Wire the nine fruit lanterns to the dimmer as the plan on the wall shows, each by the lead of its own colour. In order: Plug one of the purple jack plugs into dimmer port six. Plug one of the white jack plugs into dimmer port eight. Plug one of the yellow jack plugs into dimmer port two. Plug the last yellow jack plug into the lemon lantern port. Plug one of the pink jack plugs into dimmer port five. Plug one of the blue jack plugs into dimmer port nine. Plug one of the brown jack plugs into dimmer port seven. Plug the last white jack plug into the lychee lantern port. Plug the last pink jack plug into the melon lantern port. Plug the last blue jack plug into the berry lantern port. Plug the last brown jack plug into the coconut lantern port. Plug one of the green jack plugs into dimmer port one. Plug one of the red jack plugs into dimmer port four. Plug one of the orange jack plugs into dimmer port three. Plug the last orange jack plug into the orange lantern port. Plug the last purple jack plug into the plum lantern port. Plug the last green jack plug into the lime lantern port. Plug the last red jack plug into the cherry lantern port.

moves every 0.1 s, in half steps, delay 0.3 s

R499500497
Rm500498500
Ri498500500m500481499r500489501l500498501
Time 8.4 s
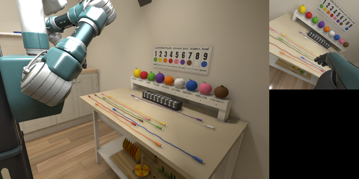C517 R415529449499600500583501556096t515488623i521606624m504606625r487607622l472604602e468466399

Ri496500500m500456485r500458494l502476507
Ri495500500m502446462r502437467l506446496
Rm502461457r503451448l507440468
Ri498500500m502484470r502479458l505463455
Rl501490466
Rm500499494
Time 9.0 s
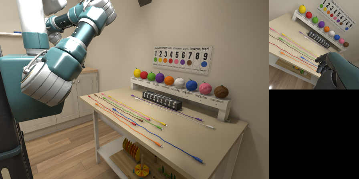C517 R415529449499600499583501556076t515488623i517605624m505552598r489549601l476561605e468466399

Rm500500496r500500498l500502495
R498494499m500500497r500500498l500501497
R498480499r500500498l501500498e500482500
R499462497r500500498e500464500
R499454497r500500498e500454500
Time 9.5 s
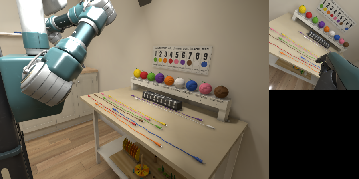C517 R415529449499600499583501556072t515488623i515605624m506544576r490540570l478539562e468466399

R499460497e499456502
R498472499r500501499e499466502
R498488499
hold
hold
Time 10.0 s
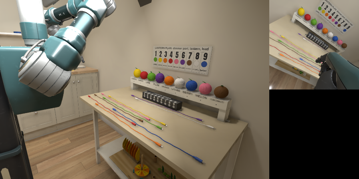C517 R415520449499600500583501556072t515488623i515606624m506544574r490539567l479539560e468457399

hold
hold
hold
R506498500502504501500
R522496505506510502500
R544492512510520503500
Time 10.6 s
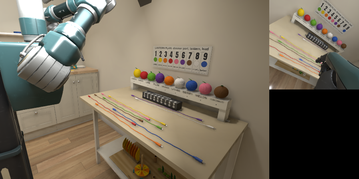C517 R415518449499600499583501556072t515488623i515606624m506544574r490540567l479539560e468455399

R570490519513530506500
R596492521515540507500e559510475
R622496519519548506500e569516468
R643500513521556507500e577518458
R664508501523564507500e583524447
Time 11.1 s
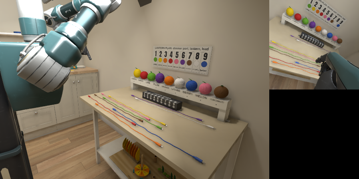C517 R429517453496600509593500536072t515488623i515606624m506544574r490540567l479539560e477456395

R679520487523572507500e588532438
R499498496500500500500
hold
hold
hold
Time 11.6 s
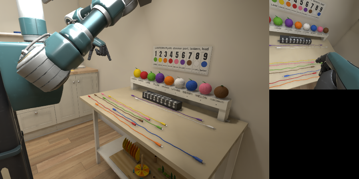C517 R452517456497598521600502507072t515488623i515606624m506544574r490540567l479539560e488459388

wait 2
B501501505
B503505517
R500500500 B505510534
B508516549
B509520560
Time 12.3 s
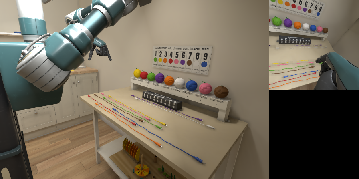C517 R452517456497598521600501507072t515488623i515606624m506544574r490540567l479539560e489459388

B510522568
B510523572
B511523572
B510522569
B509519562
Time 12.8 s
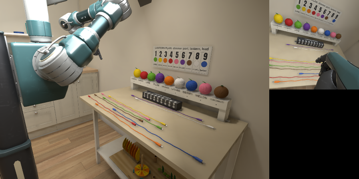C517 R432517474493598520596502528072t515488623i515606624m506544574r490540567l479539560e482459412

B507516551
B506512538
B504507523
B503502509
B508497500
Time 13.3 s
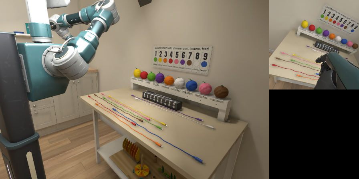C517 R405517489489598518587501548072t515488623i515606624m506544574r490540567l479539560e468459441

B520492498
B532488499
R506502506 B541485500
B546484499
B545485499
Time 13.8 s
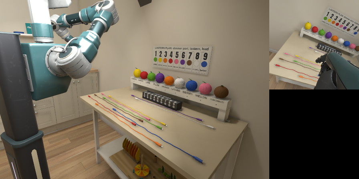C517 R407517494488598518586501551072t515488623i515606624m506544574r490540567l479539560e471459450

B540486499
B531489500
B520493500
hold
hold
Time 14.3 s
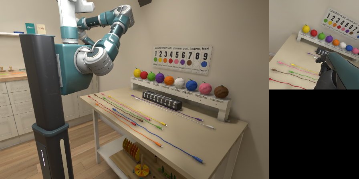C517 R425517509488598517586502550072t515488623i515606624m506544574r490540567l479539560e486459463

hold
hold
hold
hold
hold
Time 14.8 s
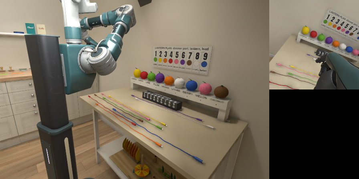C517 R427517510488598518586501551072t515488623i515606624m506544574r490540567l479539560e489459467

hold
hold
R502500501500502500500
R516502507501508503500
R542506518504518506500
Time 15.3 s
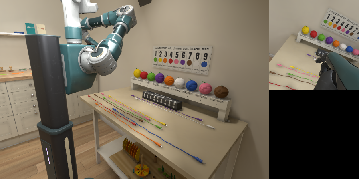C517 R427517511488598517586502550072t515488623i515606624m506544574r490540567l479539560e490459467

R573512528508530507500
R603520534510544509500
R630530534510554509500e578534486
R656542530511564510500e589544479
R678558516512572508500e597550468
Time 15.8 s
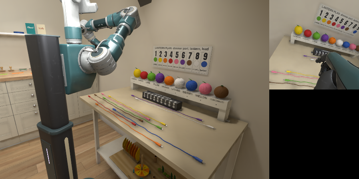C517 R439519516487596523593504535072t515488623i515606624m506544574r490540567l479539560e496461466

R690574497511578506500
R696590473508580502500
R694602448506580500500
R685610424504580495500
R666610403501576492500
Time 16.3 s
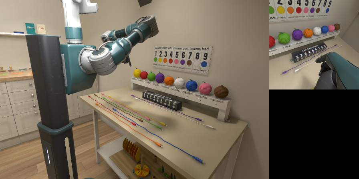C517 R485534521500593537596511474072t515488623i515606624m506544574r490540567l479539560e519472458

R642606388497570489500
R616598382495562488500
R592584387494552487500
R566568400494542487500
R543550419495532490500
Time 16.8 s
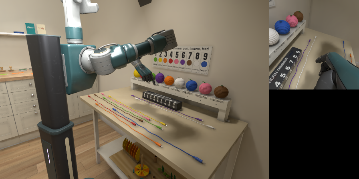C517 R531563497529591529558508419072t515488623i515606624m506544574r490540567l479539560e541491440

R526532445496522494500
R511514472497510497500
R501504490
hold
hold
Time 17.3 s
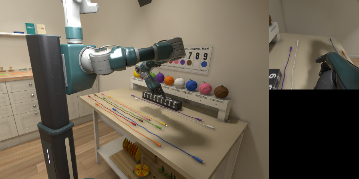C517 R546577475542589514531500405072t515488623i515606624m506544574r490540567l479539560e548501427

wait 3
R496496499
R494496498e497492503
Re500496500
hold
hold
R519506494502508501500t500502501i500498501
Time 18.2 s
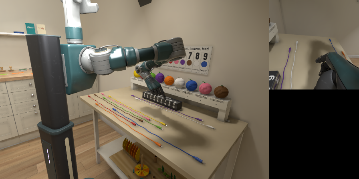C517 R546577474543589514531500405072t515488623i515606624m506544574r490540567l479539560e548501426

R540514488502516501500t500507502i500493502
R561520480502522501500t500512501i500488501
R573522477503524499500t500512500i500489500
R582524474503528499500t500509499i500492498
R585526473502528501500t500508494i500491489e504512480
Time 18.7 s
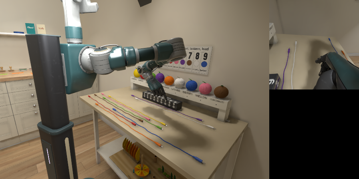C517 R550578473543589512526501403068t515490624i515602625m506544574r490540567l479539560e549502424

R587526472502530501500t500510488i500488483
R586526474503530499500t501511484i501490485
R585532473503530499500t501509488i501491493
R582536474503528499500t501511493i501490498
R578542475503526497500t501510498i501495500
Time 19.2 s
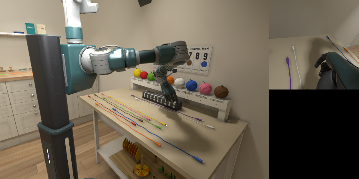C517 R573586466545589502501502400038t515509619i515581615m506544574r490540567l479539560e550506419

R570546479503524497500t500504499i500495500
R558542483503520499500i500498500
R544534487503514499500t500499500
R522520490t500502500
R504504495501502498500t500501500i500497499r500500499l500500499
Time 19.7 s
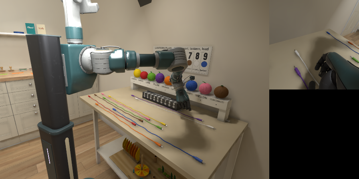C517 R595597459545589492475504403018t517524607i517569608m506544574r490540567l479539560e550514422

Rt500504499i501494498m500500498r500500497l500501498
Rt500501500i500499500m501500500r500500499l500501500
Rt501501500i500502500m500500501r500500501l500500501
hold
R504506493503504499500t500504500i500498500
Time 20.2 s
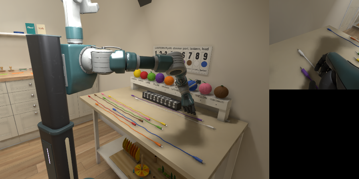C517 R601601457545589490468505405014t517525606i517565607m506544574r490540565l479539559e549518425

R516520482505512497500t500502500m500500499r500500499l500500499
R525532475507516498500i500499500m500500499r500500499l501500500
R523538476507514498500t500501500i500499500
R514536483505510497500t501505498i501495498m500500498r500500498l500500498
R505532491t500500499i500499500m500500501r500500501l499500500
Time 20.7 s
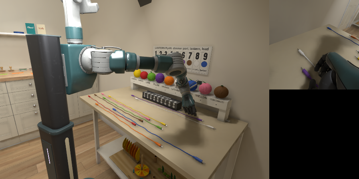C517 R604604454545589490463508407011t517528606i518565607m506544574r490540566l478539559e549521426

R499520497t500503499i500497499m500500499r500500499l500500499
R496508499t500498501i500502501m500500502r500500501l501500501
Rt500500501i500499501l501500501
Rt500503501i500497502
hold
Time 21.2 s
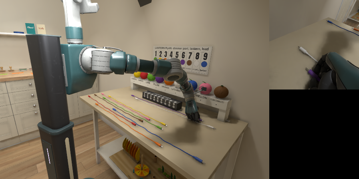C517 R607612452545588489458511410007t518531605i518562606m506543573r490540565l478539559e548526428

Rt500504500i500497501r500501501
Rt500503500i500496501
Rt500501499i500499500
Rt501505497i501496498m500500497r500501499l500500498
Rt501509495i501492496r500500497
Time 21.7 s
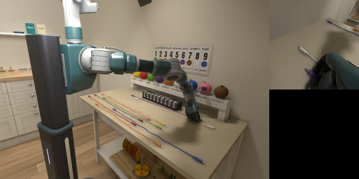C517 R607612451545589489458511410003t518534606i518559607m506543574r490539565l479539559e548526428

Rm500500497r500500497l501500497
Rm500500497r500500497
Rm500500497r500500497l501501497
Rt501508497i501492497m500500497r500500497
Rm500500497r500500497l500500498
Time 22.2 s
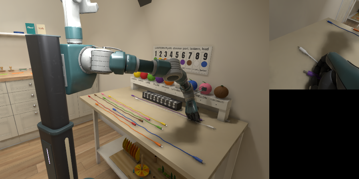C517 R607612451545589489458510410000t517536605i519557607m506543571r490540563l479539557e548526428

Rm500500497r500501497l500500498
R497498501
R497486501t501509496m500500497l500501498
R492470498
R487458489t501508496m500501498r500501499
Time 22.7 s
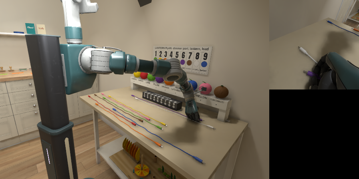C517 R607612451545589489458510410000t517536605i519557607m506544567r490540559l479540554e548526428

R475448486t501504498i501495497l500501499
R466440487502496501500i501496498m500501499r499501499e510452455
R453446502502486501500t501504499m500501500r499502499
R438466522500476500500t501505498i501495498
R428486540501470498500t501506497i501494497
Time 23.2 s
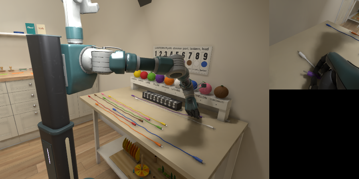C517 R605604450546588490458511410000t517536606i518557608m506544563r490541557l478541552e550520422

R427494550503466499500t501507496i501493496
R426498552503464499500t501508496i501492496
R424500551502462501500t502509496i502492495
R424500551504462501500t501508497m500500499e499506508
R426498552504462501500t502509496e499508508
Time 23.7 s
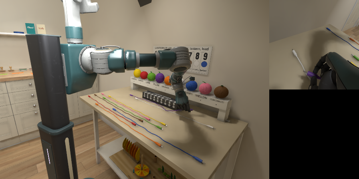C517 R589596457547588502479513403000t517536606i518557608m506545563r490543556l478542551e551512414

R427498550502464501500t501508496i501492496
R426498552503464499500t501505497i500495497
R426498552504464501500t501504498
R426498552504462501500i500496497m500500501
R428500552504462501500i501496498
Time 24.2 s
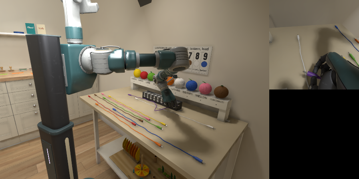C517 R570596472543588520514515402000t517536606i519557608m506545562r490543556l478542551e551512417

R428502552504462501500i501496498
R442516561504466501500e488500549
R464536570502470501500
R488548568501478503500
R503548556501486503500t501505498i501495498
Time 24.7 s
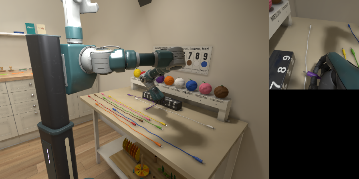C517 R549597489531587537549519415001t517536606i519557608m506545563r490543556l478542551e548512429

R509532537t501506497i501494497
R507512517t501507497i501493496
R504500506t501508496i501492495
R504498501t501505498i501495497m500500499
R502498501t501504499i501496498
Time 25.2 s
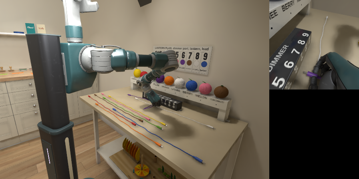C517 R547607503524588542560520423000t517536606i519557608m506545563r490543556l478542551e545517439

Rm500499500
Rt501504498m500500501
hold
hold
hold
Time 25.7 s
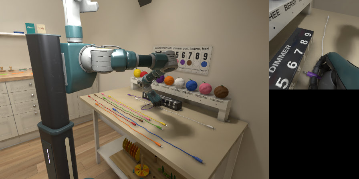C517 R548608504524588542560521423000t517536606i519557608m506545563r490543556l478542551e545517440

R497494501
R499494502
R501496504
R503498505
R503498505
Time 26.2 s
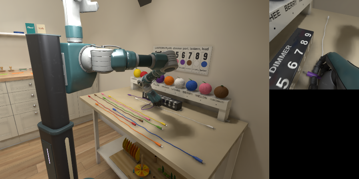C517 R549607504524587542560521423000t517536606i519557608m506545563r490543556l478542551e545517440

R504498506
R504498506
R503498503
hold
R500498500
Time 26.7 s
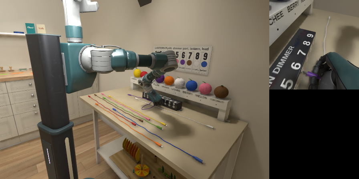C517 R550607506524587542560521423000t517536606i519557608m506545563r490543556l478542551e545517440

hold
hold
R499500502t502508497i501492496m500499501r500499501l501500501
Rt502512494i502488493
R501498503t503517490i503484489r500500501
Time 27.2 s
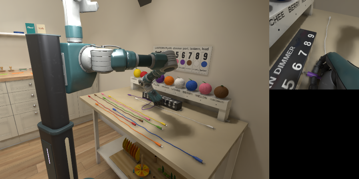C517 R550607506524587542560521423000t517536606i519557608m506545563r490543556l478542551e545517440

R503496503501504498500t503519488i502482487m500501499r500501500
R503496505501508498500t504521486i502480485r500501499l500500499
R504498506500508500500t506523484i505478483
R510498509500508500500i505478483
R515498513500510500500
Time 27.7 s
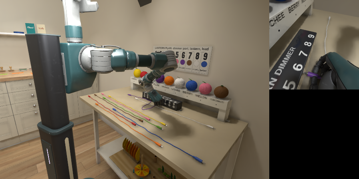C517 R551607506526587542559520421000t516537606i519558608m506545564r490543557l479542552e545517441

R518498516500508500500t506522485m500500499
R523498520
R522498518501504498500
Rt506521486i505478484
R513498511501500498500t503510495i502488494
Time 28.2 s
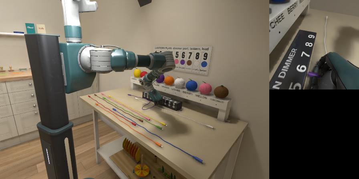C517 R553607508528588539553520418000t515537605i518558609m506545563r490543556l478542551e543518443

R512500508500494500500t501500500i500499500
R509500505500492500500t502499500i500501500
R504500501500494500500t502498500i500502500
R495500496500494500500t501498501i500503500
R490498492500492500500t500496502i499504500
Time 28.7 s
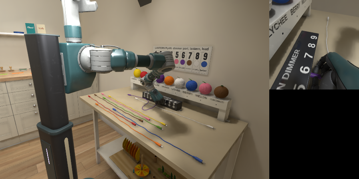C517 R555607510528587540554520419000t513536605i518558609m506545562r490543556l478542551e543518444

R490498492t501492501i499507499m500499505r500500503l500499501
Rt502493500m500499506r500498506l501498505
Rt503497500m500500506r500499504l500499504
Rt502500500m500500506r500497504l500499503
Rm500499505r500498504l500500502
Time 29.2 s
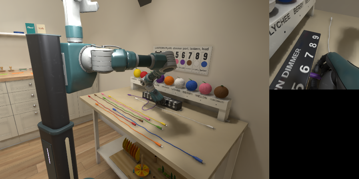C517 R554607509526587541559520421010t515529606i517565608m506544565r490543558l478541552e544518442

R497488497i500499500m500499504
R496474492l501500502
R491454489500498500500r500501501
R488436486500496500500r500501501l500500502
R482434490501490498500
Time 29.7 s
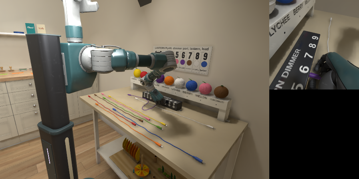C517 R554605509526588541559520421012t517528606i517566608m506543573r490540565l478540557e544517442

R475448500499480497500t500499500i500501500
R471468512497472497500t500498500i500502500
R468486519497466497500l501499501e496482507
R467498523497464497500e495486509
R467500523497464497500e499498504
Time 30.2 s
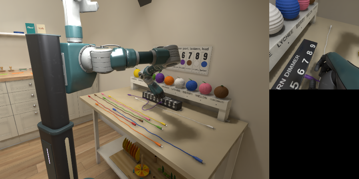C517 R549591508521588544569518430013t517527606i517567608m506543574r490540566l478540559e546509436

R468498521497464497500e499500504
R468498521497464495500e499494504
R466498520499464496500e499496502
R466498520499464496500e500496500
R468500521499464496500e500496500
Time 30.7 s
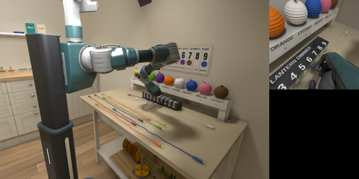C517 R541591513509588546587515453014t517526606i517568608m506543574r490540566l479539560e546507437

R469498524499462496500e497494503
R467498523499462496500
R467498523499464496500
R468498521501464496500
R468498521501464496500
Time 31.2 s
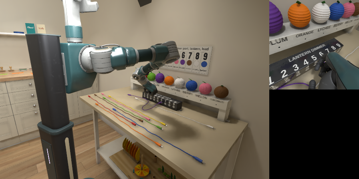C517 R533591519497589546598511485014t517526606i517568608m506543574r490540566l479539560e545505439

R468500521502464494500
R467502523502464494500
R467508523501464496500e503520499
R469512524501464496500e506524494
R470518522501464496500
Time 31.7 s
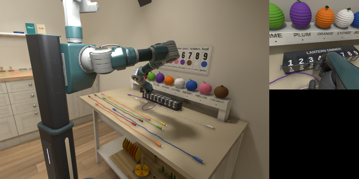C517 R523591526485589543597506522014t517526606i517568608m506543574r490540566l479539560e545505439

R468524521503464497500
R468528521503464497500e503534499
R470528522503464497500e502540501
R472526520503470497500
R475522517503474497500e500530500
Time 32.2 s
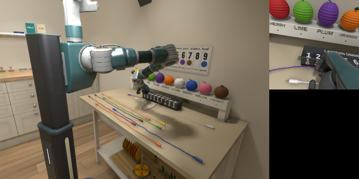C517 R516596531475589538586503550014t517526606i517568608m506543574r490540566l479539560e545509440

R482514511503482497500e502530494
R492506504
R497498501500498500500
hold
hold
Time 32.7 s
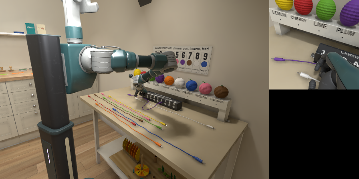C517 R510601536469589533572500569014t517526606i517568608m506543574r490540566l479539560e545518440

R496502501i500499500
R491514514t500501500
R485530527t500503499i500497499m500500499r500500499l500500499
R484540529t500502500i500498500m500500501r500499500l500501500
R487540521t500501500i500498500m500500501r500499500
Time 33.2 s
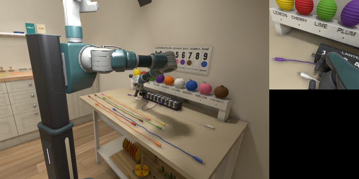C517 R510602536468589533572500569014t517526606i517567608m506543574r490540566l479539560e545518441

R492534510t500504499i501495499m500500498r500500498l500500498
R497526501t500499500i500499500m500501500r500501500l500499500
Rt500503499i500497499m500500499r500501500l500500499
R498504499t500499500i500502501m500500501r500500501l500500501
Rt500500501i500498501r500500501
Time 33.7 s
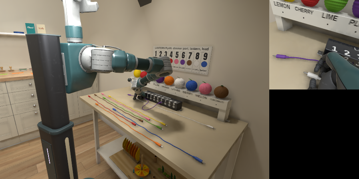C517 R507612542468589532572501569008t517530606i518563607m507543573r490540565l479539559e541525447

Rt499503501i500496501
hold
Rt500504501i501495501
R497504497t500503501i501495501
Rt500503500i501495500
Rt500500499i500498498
